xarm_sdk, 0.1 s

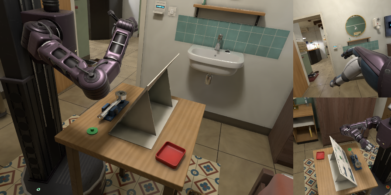R 337 110 1163, -55 71 -44, 60 70 39, 78, tips 13 -6 104, 20 83 105, 5 85 105, -9 34 56, -18 33 50. Base. Camera 541 -871 1356, -5 87 -50, 99 11 9
arm.set_servo_cartesian([336.9, 109.5, 1162.9, 138.4, -53.8, 175.3])
arm.set_gripper_position(820)
arm.move_thumb(12.7, -6.1, 104.1)
arm.move_index(19.7, 83.3, 105.3)
arm.move_middle(5.2, 85.2, 105.3)
arm.move_ring(-8.6, 33.9, 55.6)
arm.move_little(-18.1, 33.2, 50.5)
base.move(0.0, 0.0, 0.0)

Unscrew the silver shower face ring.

arm.set_servo_cartesian([345.0, 98.0, 1137.3, 148.5, -51.2, 163.2])
arm.set_gripper_position(729)
arm.move_thumb(12.7, 3.3, 105.6)
arm.move_index(19.8, 79.0, 105.7)
arm.move_middle(5.2, 82.8, 105.8)
arm.move_ring(-8.6, 34.0, 55.2)
arm.move_little(-18.0, 33.2, 49.5)
